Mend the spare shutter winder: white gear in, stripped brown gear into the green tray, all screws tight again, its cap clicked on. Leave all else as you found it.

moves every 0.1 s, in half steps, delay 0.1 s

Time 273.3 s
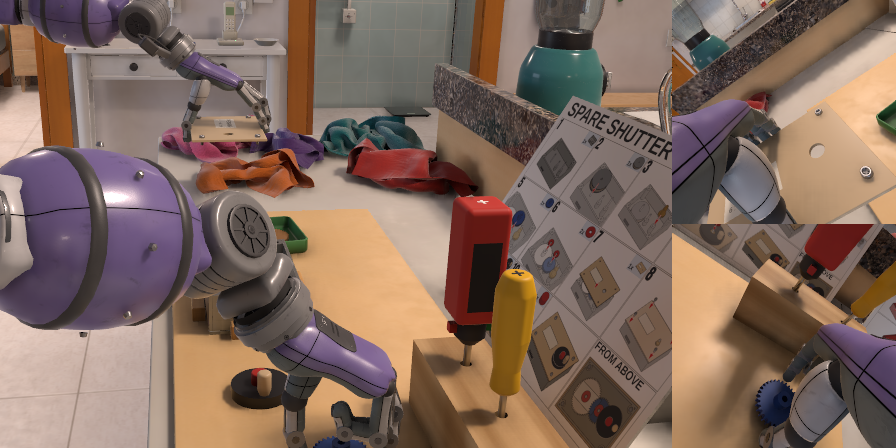C519 R505605398500600500599500511037t515511625i515582625m506544574r490540566e429534344 L456579581511599498403511480096t515516620i521388620m504388621r487388619e352528580

Rt500504500i500495500
Rt500504500i500495500
Rt500504500i500495500
Rt500504500i500495500 Lt499491502m500502500
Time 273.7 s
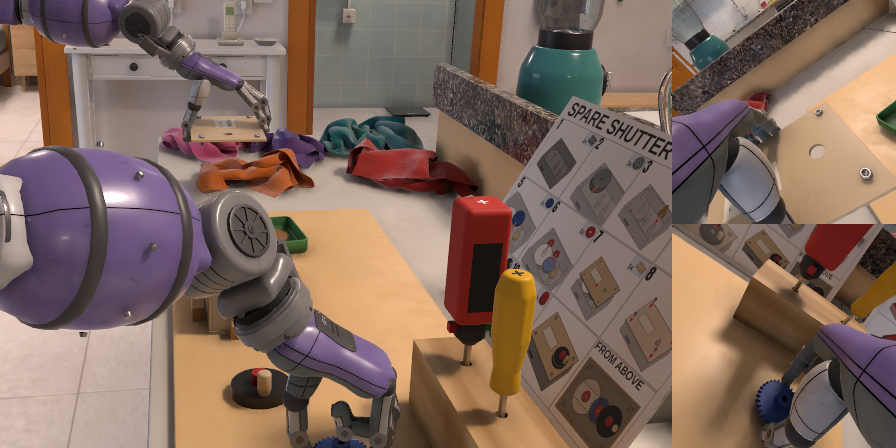C519 R505605398500600500599500511029t515516625i515575625m506544574r490540566e429534344 L456579581511599498403511480096t514516620i522388620m505387621r488388619e352528580

Rt500501500i500499500
Rt500505499i500495499m500500499r500500499
Rt500510498i501491498m500500497r500500497
Ri501490498
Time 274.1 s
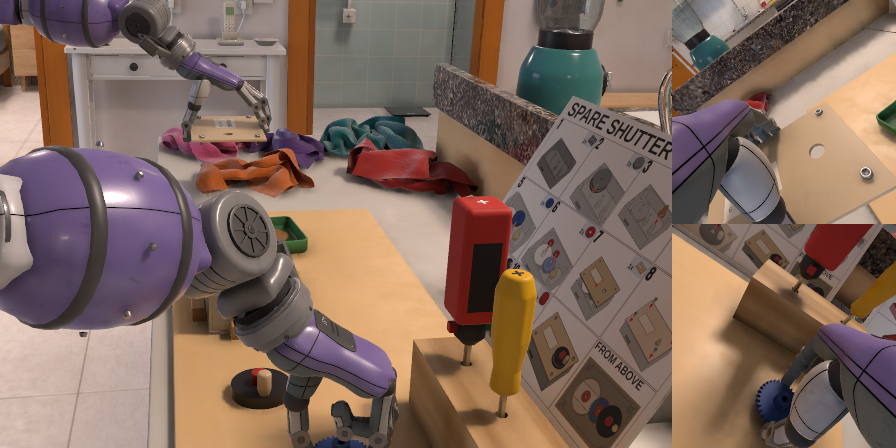C519 R505605398500600500599500511027t515517625i515574625m506544573r490540565e429534344 L456579581511599498403511480096t514516620i522388620m505387621r488388619e352528580

Rt501511499i502490499m500500497r500500497
Ri501490499m500500497r500500497
Rm500500497
Rm500500497r500500497
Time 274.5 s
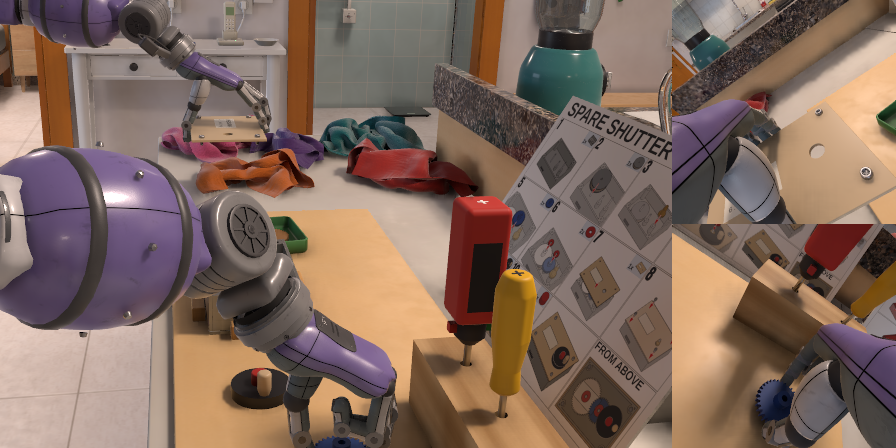C519 R505605398500600500599500511026t515518625i515574625m506544569r490540561e429534344 L456579581511599498403511480096t514516620i522388620m505387621r488388619e352528580

hold
R500494500m500500497r500501497
R500482500
R500460500
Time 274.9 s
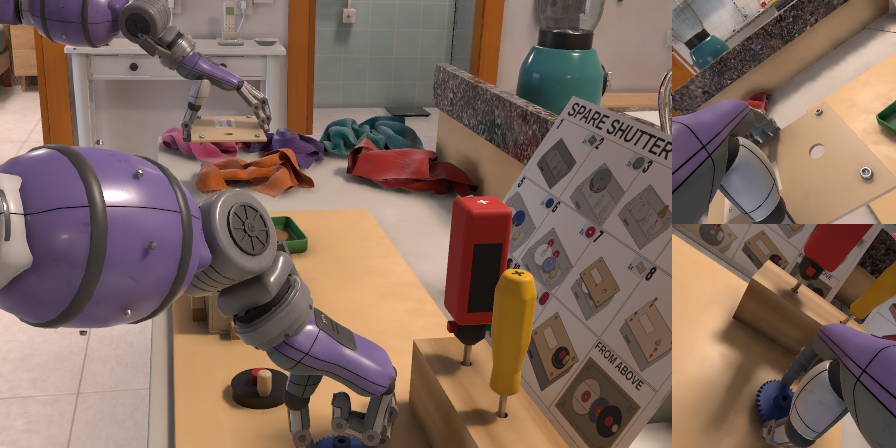C519 R505603398500600500599500511026t515518625i515574625m506544566r490541558e429534344 L456579581511599498403511480096t514516620i522388620m505387621r488388619e352528580

R500436500m500501498r500501498 Lt500492502r500507502
R497422506
R495420515500498500500
R487438539500494500500
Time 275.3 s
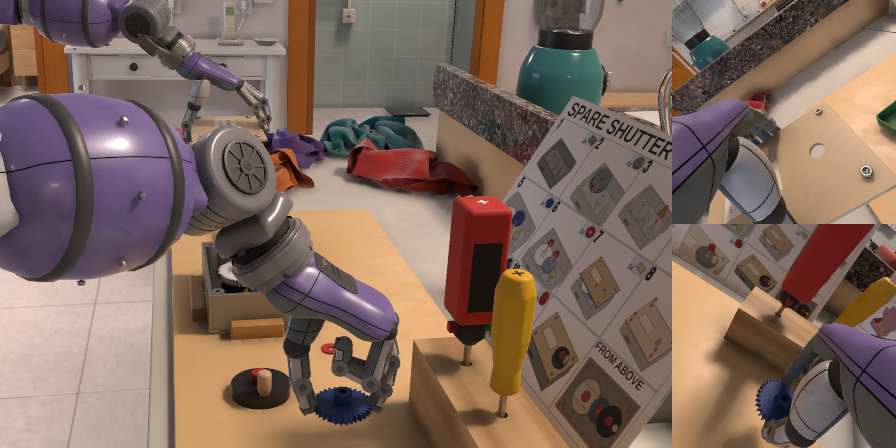C519 R505590399500600501599500511027t515518625i515574625m506545564r490542556e427531343 L456579581511599498403511480096t516516620i522388620m505387621r488389619e352528580

R477466572499490501500e527482518
R468488599499488501500e541482530
R466498606500488500500e548486538
R465500604500486500500 Lt497491502r500506502
